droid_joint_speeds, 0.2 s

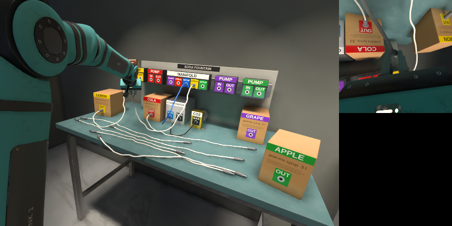R joints -12 11 93 15 26 -22, 912 208 982, 72 27 -63, -38 92 -4, 13. Base. Camera 8 -289 1198, 91 27 -31, 30 -95 6

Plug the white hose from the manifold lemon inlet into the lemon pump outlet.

[-0.21, 0.17, -0.44, -1.47, 0.30, 1.92, 1.00, 0.000, 0.000, 0.00]
